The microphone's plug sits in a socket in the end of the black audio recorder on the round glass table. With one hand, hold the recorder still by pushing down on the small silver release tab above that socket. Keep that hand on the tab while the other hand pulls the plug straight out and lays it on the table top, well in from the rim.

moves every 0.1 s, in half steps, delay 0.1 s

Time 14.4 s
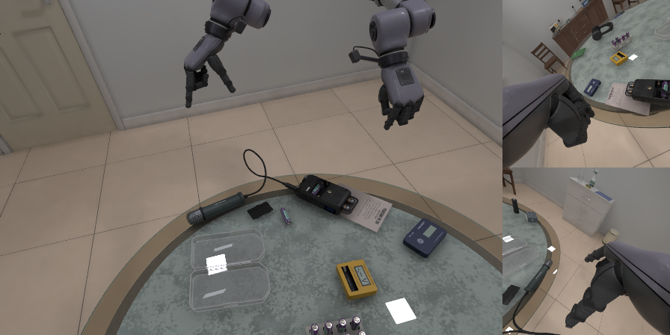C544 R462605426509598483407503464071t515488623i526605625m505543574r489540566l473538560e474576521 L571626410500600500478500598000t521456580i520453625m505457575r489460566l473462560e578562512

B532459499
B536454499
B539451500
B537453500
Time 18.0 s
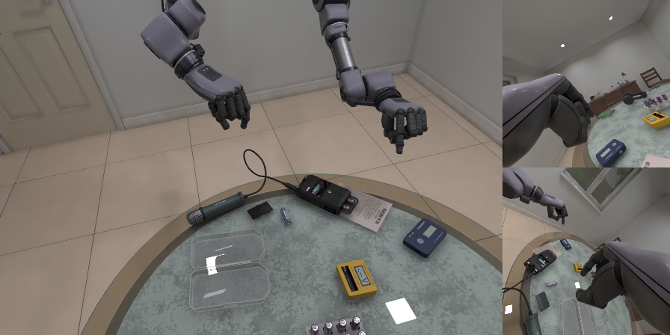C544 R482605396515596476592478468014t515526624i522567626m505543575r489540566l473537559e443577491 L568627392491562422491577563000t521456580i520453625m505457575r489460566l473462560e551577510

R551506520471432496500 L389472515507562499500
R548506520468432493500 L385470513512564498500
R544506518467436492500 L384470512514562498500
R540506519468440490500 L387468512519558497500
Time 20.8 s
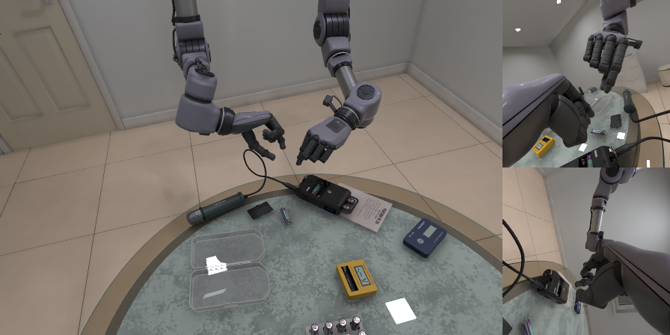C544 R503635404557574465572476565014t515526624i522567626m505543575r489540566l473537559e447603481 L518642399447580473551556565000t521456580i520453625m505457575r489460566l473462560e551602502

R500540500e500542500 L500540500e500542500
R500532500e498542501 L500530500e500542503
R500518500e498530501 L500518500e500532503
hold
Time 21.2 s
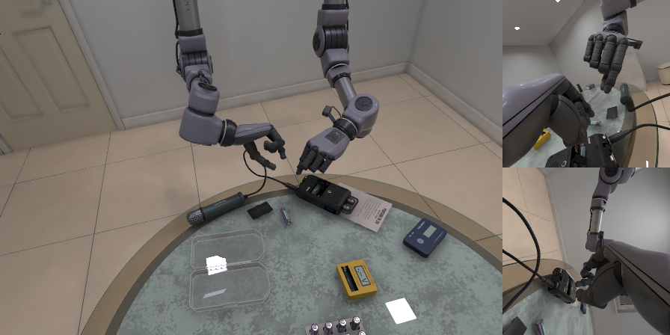C544 R503641404557574465572476565014t515526624i522567626m505543575r489540566l473537559e447611481 L518649399447580473551556565000t521456580i520453625m505457575r489460566l473462560e551610502

L500500500
hold
hold
hold
R505518506 L498508501502502496500
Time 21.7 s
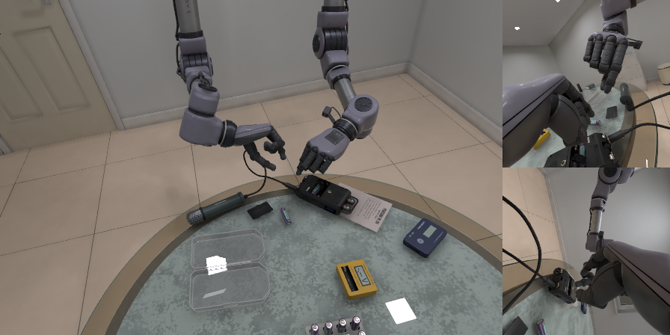C544 R503641404557574465572476565014t515526624i522567626m505543575r489540566l473537559e447611481 L518649399447580473551556565000t521456580i520453625m505457575r489460566l473462560e551610503

R510536512 L497514503506502492500
R516552516 L498520504511504488500
R517560514 L498524504512504487500
R519564507 L497526503514504486500
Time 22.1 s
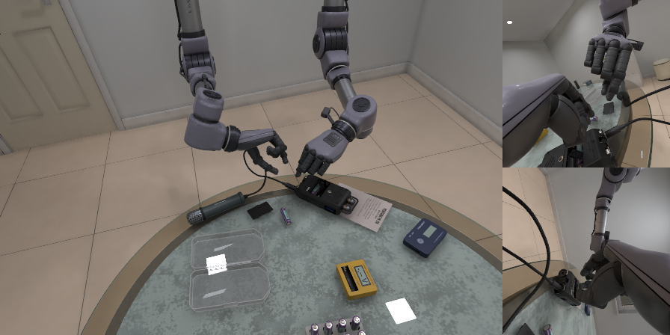C544 R505650406557574465572476565014t515526624i522567626m505543575r489540566l473537559e450612483 L518653400451585479556549567000t521456580i520453625m505457575r489460566l473462560e552610501

R521562503 L496526501514504486500
R517550499 L497522500511504488500
R515542496 L499516498508504491500
R510528494 L500512500505502493500
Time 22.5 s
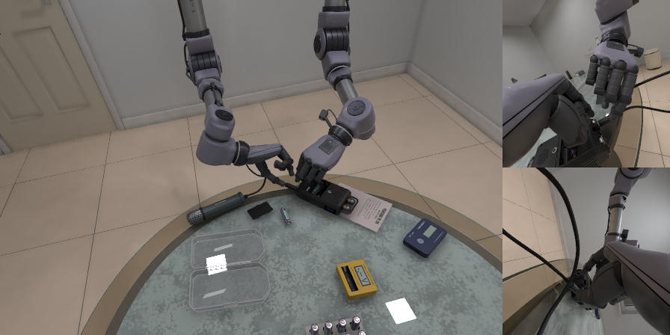C544 R509662406557574465572476565014t515526624i522567626m505543575r489540566l473537559e454611481 L517658401459591488562537569000t521456580i520453625m505457575r489460566l473462560e552609498

R505516496 L500508500503502495500
R502508499
hold
L500500500
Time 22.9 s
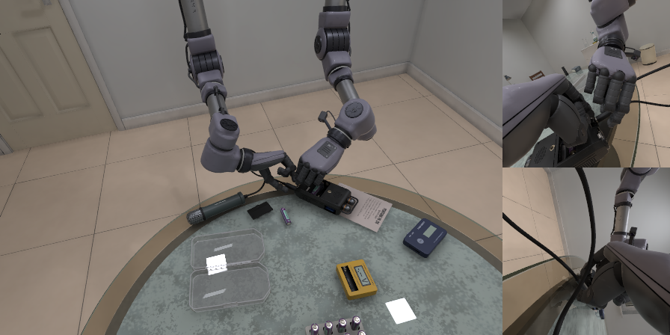C544 R510665406557574465572476565014t515526624i522567626m505543575r489540566l473537559e455611480 L517659401462592491564534569000t521456580i520453625m505457575r489460566l473462560e552609497

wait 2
L500504500
L501506502
L503506503
L503508503
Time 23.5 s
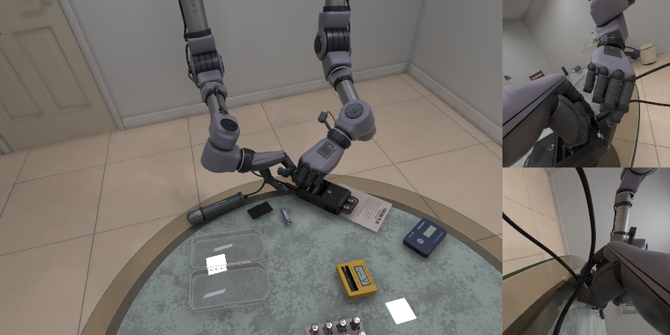C544 R510665406557574465572476565014t515526624i522567626m505543575r489540566l473537559e455611480 L517660401462592491564534569000t521456580i520453625m505457575r489460566l473462560e552609497

L501510504
hold
hold
L501508504
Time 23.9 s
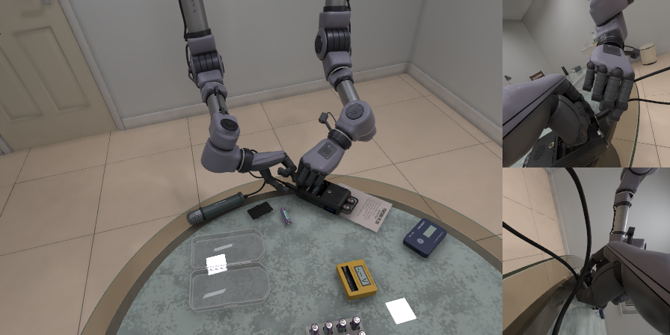C544 R510665406557574465572476565014t515526624i522567626m505543575r489540566l473537559e455611480 L518661401462592490564534569000t521456580i520452625m505457575r489460566l473462560e552609497

hold
L498508504i500502499
L498508504
Li500503499
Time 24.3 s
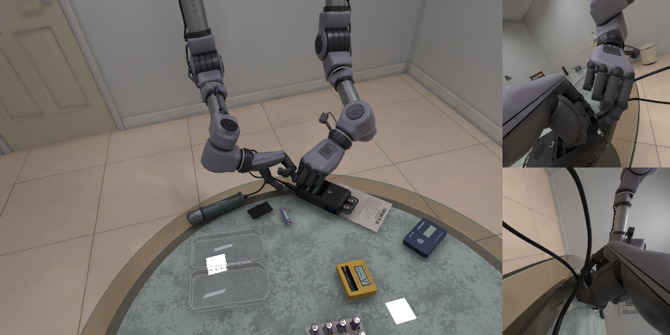C544 R510665406557574465572476565014t515526624i522567626m505543575r489540566l473537559e455611480 L518661401462592490564534569000t521456580i520452625m505457575r489460566l473462560e552609497

Li500501500
Li500501500
Ri500497500 Li500503499
Rt500504501i499494500
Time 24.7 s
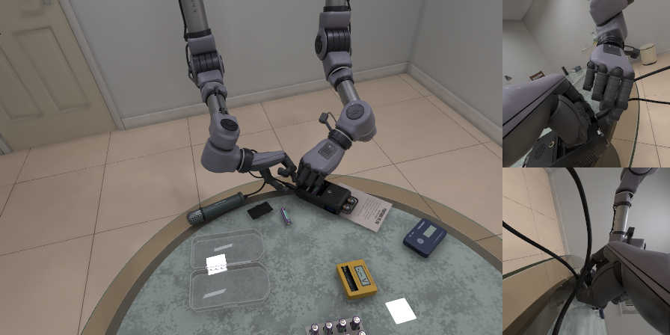C544 R510665406557574465572476565014t515526624i522567626m505543575r489540566l473537559e455611480 L518661401462592490564534569000t521456580i520452625m505457575r489460566l473462560e552609497

Ri499494500
Rt500505500i499493499 Li500503499
Rt500506500i499493500
Rt500506500
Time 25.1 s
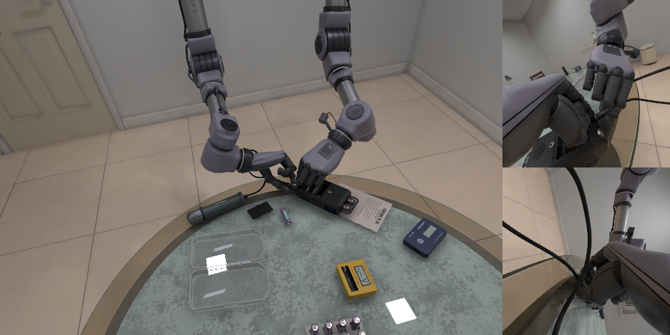C544 R510665406557574465572476565005t515530625i521558626m505543575r489540566l473537559e455611480 L518661401462592490564534569000t521456580i520452625m505457575r489460566l473462560e552609497

Rt501500500i499494500 Li500503499
Rt501506498i500494498m500500499r500500499
Rt501513496i499489495m500500497r500500497l500500498
Rt502520493i499484492
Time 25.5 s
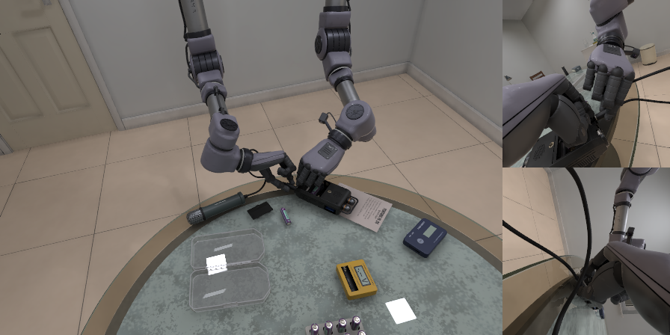C544 R510665406557574465572476565003t514532625i521555626m505543574r489540566l473537559e455611480 L518661401462592490564534569000t521456580i520453625m505457575r489460566l473462560e552609497

Ri499483492m500500497r500500497l500500497 Li500503499
Rm500500497r500500497 Li500503499
Rt504517494m500500497r500500497l500500498
R500502503m500500497r500500497l500500498
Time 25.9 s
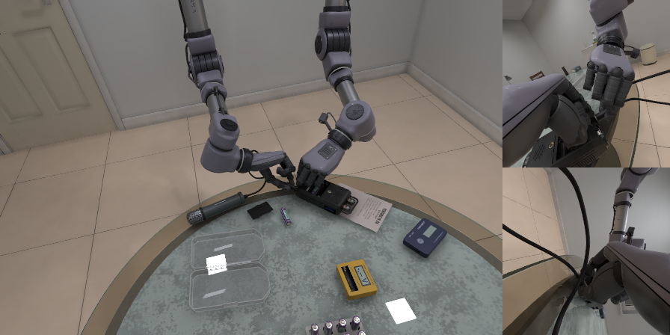C544 R510665405557574465572476565001t513534624i521555626m505543570r489540562l473537556e455611480 L518661401462592490564534569000t521456580i520453625m505457575r489460566l473462560e552609497

R497502505m500500497r500501497l500500498
R492500509
R489500512m500500497r500501498l500501498
R488500513
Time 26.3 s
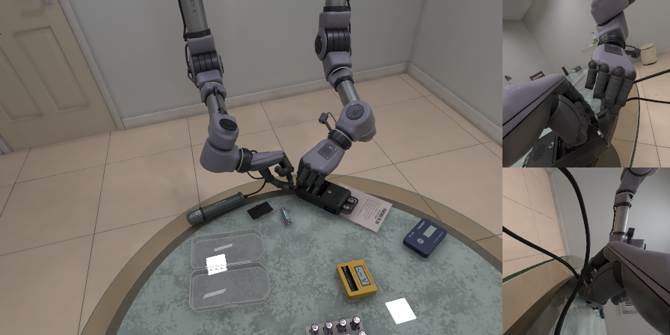C544 R509665406557574465572476565001t513534624i521555626m505543566r488541558l473538554e454611481 L518661401462592490564534569000t521456580i520453625m505457575r489460566l473462560e552609497

R483500514m500501498r500501498
R479500518m500501498l500501499
R480500520
R481502518
